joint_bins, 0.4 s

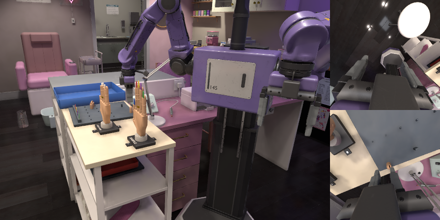R joints 160 -2 -67 142 45 -43 -36, 185 -481 95, 0 1 -100, -73 -69 -1, 30. L joints 152 36 34 96 -16 -95 60, 504 248 245, 0 0 -100, 0 -100 0, 94. Torso joints 734. Base. Camera 1115 268 475, -81 -47 -35, -51 86 2

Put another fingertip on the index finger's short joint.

123 134 126 128 139 132 108 80 128 128 128 128 128 128 128 255 128 128 128 128
